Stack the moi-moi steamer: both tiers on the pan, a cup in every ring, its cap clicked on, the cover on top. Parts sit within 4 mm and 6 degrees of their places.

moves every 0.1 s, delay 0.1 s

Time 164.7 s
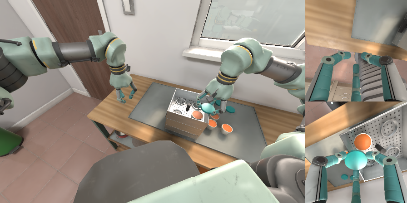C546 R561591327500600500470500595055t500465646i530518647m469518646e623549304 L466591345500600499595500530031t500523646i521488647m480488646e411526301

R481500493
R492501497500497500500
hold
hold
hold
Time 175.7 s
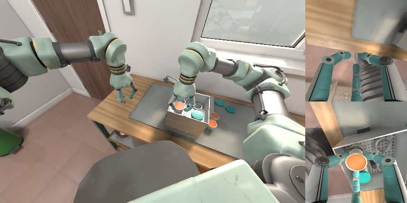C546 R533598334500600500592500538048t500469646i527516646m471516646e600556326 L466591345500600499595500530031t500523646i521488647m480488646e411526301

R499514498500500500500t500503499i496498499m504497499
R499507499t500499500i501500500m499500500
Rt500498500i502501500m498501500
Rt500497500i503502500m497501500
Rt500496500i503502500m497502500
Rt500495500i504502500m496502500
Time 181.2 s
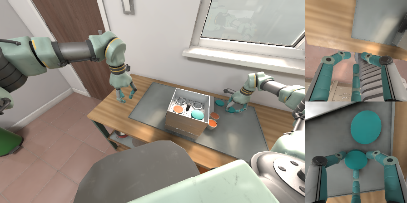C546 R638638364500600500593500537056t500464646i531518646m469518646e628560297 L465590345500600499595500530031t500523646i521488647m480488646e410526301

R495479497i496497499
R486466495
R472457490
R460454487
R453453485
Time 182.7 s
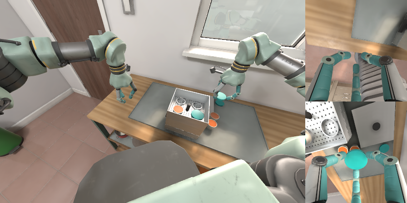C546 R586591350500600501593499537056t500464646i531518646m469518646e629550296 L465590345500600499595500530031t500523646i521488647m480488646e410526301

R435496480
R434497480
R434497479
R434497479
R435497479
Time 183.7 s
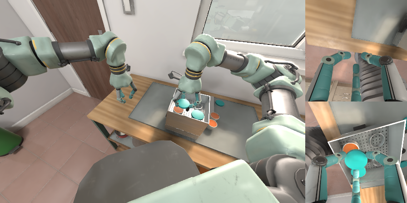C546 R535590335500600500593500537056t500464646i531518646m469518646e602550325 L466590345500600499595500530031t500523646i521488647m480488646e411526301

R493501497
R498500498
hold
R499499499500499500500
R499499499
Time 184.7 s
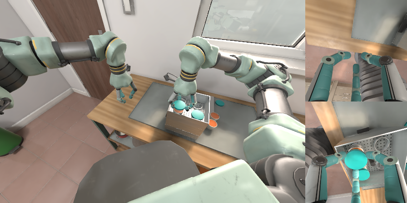C546 R533593334500600500592500538056t500464646i531518646m469517646e600552326 L466590345500600499595500530031t500523646i521488647m480488646e411526301

R500518499
R500513499
R499508499t500503499i497498499m503498499
R499504498t500501500i499499500m501499500
R499502499t500499500i501500500m499500500
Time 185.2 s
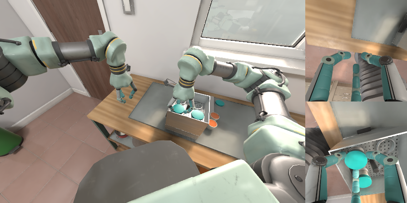C546 R533599334500600500592500538056t500464646i531518646m469517646e601556326 L466590345500600499595500530031t500523646i521488647m480488646e411526301

Rt500498500i502501500m498501500
Rt500497500i503502500m497502500
Ri502501500m498501500
Rm498501500
Rt500499500i501501500m499501500
hold
R499495498
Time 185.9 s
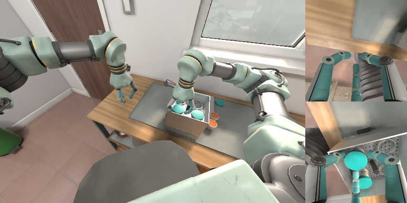C546 R533600335500600500592500538063t500460646i534519646m465519646e601556326 L466590345500600499595500530031t500523646i521488647m480488646e411526301

R499490498m500501500
R499487498t500508500i493496500m507497500
R499490499t500502500i498499500m503499500
Rt500505499i493496499m507496499
R499498499t500504500i497498500m504498500
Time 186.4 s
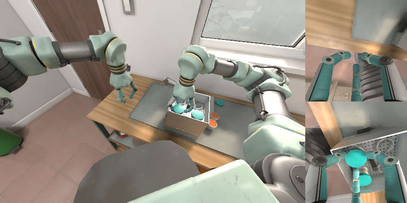C546 R533597334500600500592500538056t500464646i531518646m469518646e601554326 L466590345500600499595500530031t500523646i521488647m480488646e411526301

R499501499i497498501
R499505498t500503501i497499501m503498501e497508501
R499508498t500501500i498499500m503498500
R500509498t500506498i492495497m509495497
R500511499t500510497i486492495m514492495
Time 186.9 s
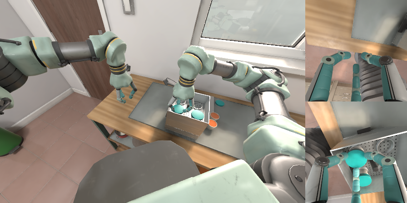C546 R533598335500600500593500538047t500469646i527516646m473516646e600556326 L466590345500600499595500530031t500523646i521488647m480488646e411526301

R499511499t500511497i485492495m515491495
R499506499t500508498i487493496m513492496
R499498499t500501500i494497499m506496499
R499494499t500494501i501501500m498501500
R499494499t500492501i504503501m495503501
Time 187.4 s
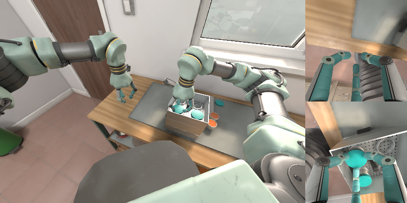C546 R533598335500600500592500538044t500472646i527515646m473515646e600555326 L466590345500600499595500530031t500523646i521488647m480488646e411526301

Rt500492501i505504501
Rt500496501
Rt500499500
hold
R500496499t500496500i504502500m496502500
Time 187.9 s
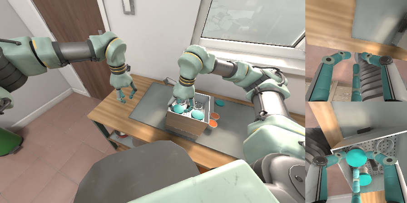C546 R533597334500600500592500538056t500464647i531518647m469518647e600555326 L466590345500600499595500530031t500523646i521488647m480488646e411526301

R500482499500501500500
R503467499500503500500
R514461501500508500500
R528465503500513500500
R545480506500518500500
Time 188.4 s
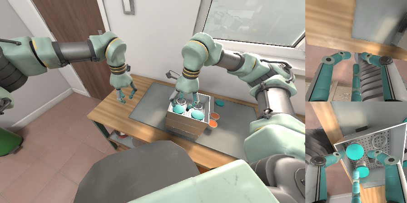C546 R538586335500600500595500531064t500460647i535520647m465520647e604548324 L466590345500600499595500530031t500523646i521488647m480488646e411526301

R556494508500521500500
R563504509500522499500
R564508510500523499500
R564509509500523499500
R564509510500523500500
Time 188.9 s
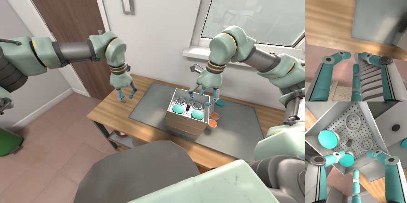C546 R563587339500600500600500499065t500460647i535520647m465520647e621548307 L466590345500600499595500530031t500523646i521488647m480488646e411526301

R565509510501523500500
R565509509500523499500
R562511509500522499500
R556515508500520499500
R541528505501516499500
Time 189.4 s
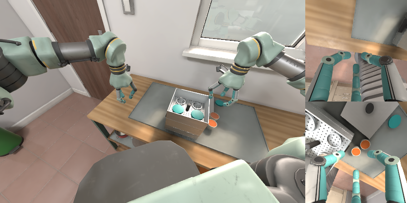C546 R590592344499600499594500466065t500460647i535520647m465520647e632550290 L465590345500600499595500530031t500523646i521488647m480488646e410526301

R525542503501511499500
R511555500
R503561500
R500556499
R499546498
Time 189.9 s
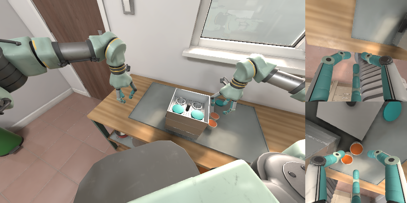C546 R597614345500600499590499457065t500460647i535520647m465520647e634553285 L465590345500600499595500530031t500523646i521488647m480488646e410526301

R499528498
R499514499
hold
hold
hold
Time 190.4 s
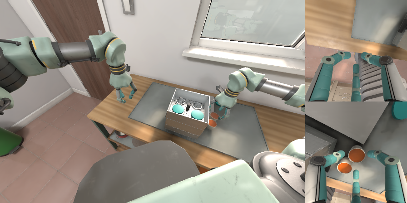C546 R597622345500600500590500457065t500460647i535520647m465520647e634554286 L465590345500600499595500530031t500523646i521488647m480488646e410526301

R500508498
R501517498
R501522498
R501520499t500504500i496498500m504498500
R500513499t500505500i495497500m509495500
R500506499t500505500m504498500
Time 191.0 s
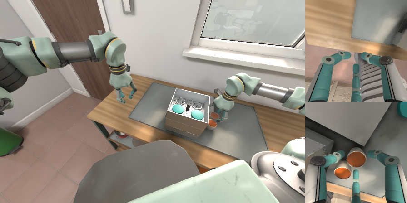C546 R597630345500600500590500457061t500462647i533519647m467519647e633555286 L465590345500600499595500530031t500523646i521488647m480488646e410526301

Rt500505500i495497500m504498500
Rt500505500i495497500m499500500
Rt500502499i497499499m503498499
Rt500506498i492495497m509495497
Rt500511496i486491494m516491494
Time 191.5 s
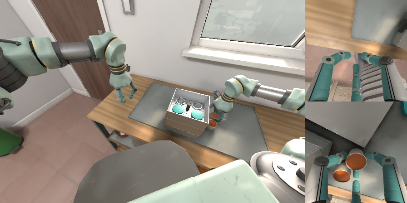C546 R597631345500600500590500457051t500467647i529517647m471516646e633555286 L465590345500600499595500530031t500523646i521488647m480488646e410526301

Rt500513496i484490494m517490494
R499492499i484491494m516491494
R499479499
R499463499
R500449499500500501500
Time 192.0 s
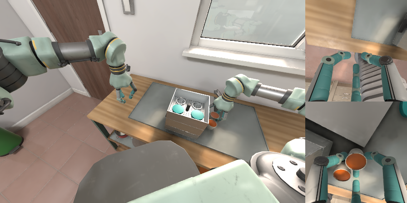C546 R597628345500600500591500457048t500467646i528516646m473515646e634554285 L465590345500600499595500530031t500523646i521488647m480488646e410526301

R499440499
R499436499
R497435499500502500500
R493436500500506500500
R485440502500510500500
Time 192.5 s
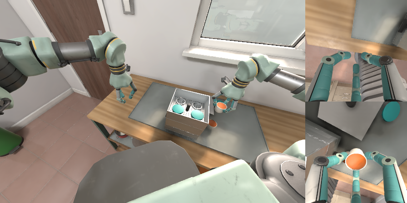C546 R597602345499600500590501456048t500468646i528516646m473515646e634551285 L465590345500600499595500530031t500523646i521488647m480488646e410526301

R477447503500514500500
R466459505500517500500
R454474507499519499500
R445487510499520499500e472497544
R439494511499521500500e469497545
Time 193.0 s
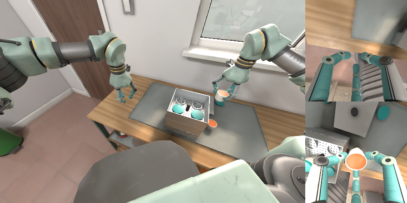C546 R584585348500600500578501437048t500468646i528516646m473515646e626550300 L465590345500600499595500530031t500523646i521488647m480488646e410526301

R438496511500521500500e466496544
R437497511500521500500e463495543
R438497510500521500500e460496542
R439497510500521500500e457494540
R444497509501519500500e459496535
